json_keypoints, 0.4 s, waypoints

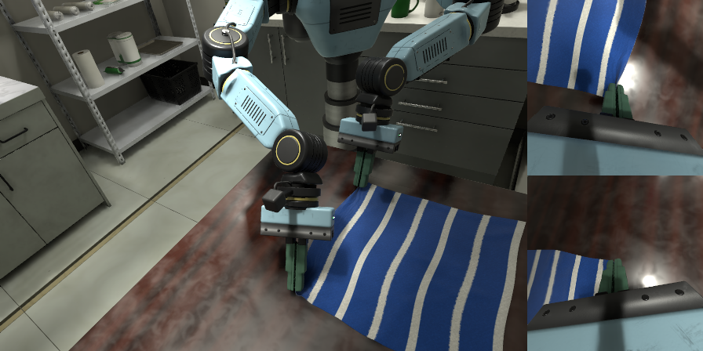R 718 -341 17, 62 -27 -74, -41 -91 -2, 1. L 524 -152 16, 31 -28 -91, -70 -72 -1, 2. Camera 1022 -373 493, -78 4 -63, 17 97 -15
{"right": {"points": [643.6, -308.8, 105.2, 722.6, -330.9, 16.9, 713.9, -350.4, 16.6]}, "left": {"points": [487.3, -117.6, 125.1, 516.5, -159.6, 15.9, 531.8, -143.8, 16.2]}}

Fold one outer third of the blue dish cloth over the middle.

{"right": {"points": [645.7, -305.7, 103.7, 723.9, -328.2, 14.9, 715.6, -346.7, 14.7]}, "left": {"points": [491.1, -114.9, 124.6, 519.9, -155.9, 15.1, 534.4, -141.1, 15.3]}}
